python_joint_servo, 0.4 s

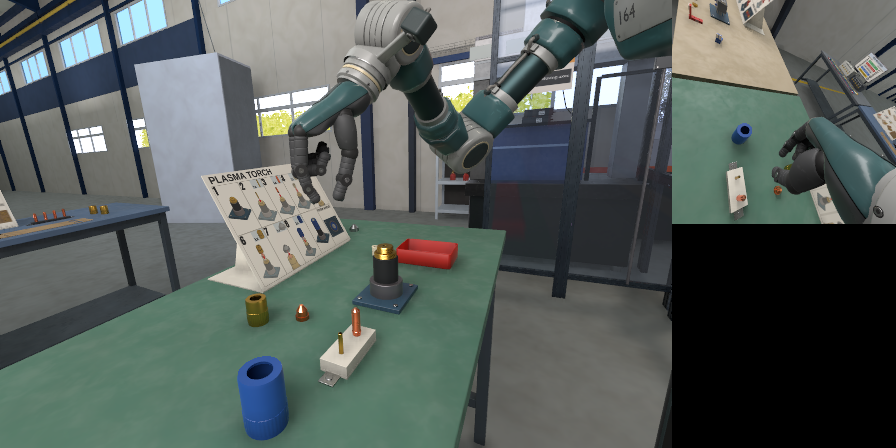R joints 40 6 -52 105 19 -89 31, 500 132 1116, 0 1 -100, 87 49 0, 7, tips 15 31 124, 16 63 125, 6 44 74, -10 40 66, -22 39 60. Torso joints 915. Base. Camera 395 530 1176, 22 -94 -24, -97 -21 -6
arm.servo_j([0.694, 0.113, -0.912, 1.829, 0.339, -1.554, 0.545])
arm.gripper.move(0.007)
arm.move_thumb(0.015, 0.031, 0.124)
arm.move_index(0.016, 0.063, 0.125)
arm.move_middle(0.006, 0.044, 0.074)
arm.move_ring(-0.010, 0.040, 0.066)
arm.move_little(-0.022, 0.039, 0.060)
torso.move(0.915)
base.move(0.000, 0.000, 0.000)

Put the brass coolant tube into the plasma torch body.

arm.servo_j([0.702, 0.087, -0.923, 1.805, 0.337, -1.548, 0.538])
arm.gripper.move(0.008)
arm.move_thumb(0.015, 0.031, 0.125)
arm.move_index(0.015, 0.063, 0.126)
arm.move_middle(0.006, 0.044, 0.075)
arm.move_little(-0.021, 0.039, 0.060)
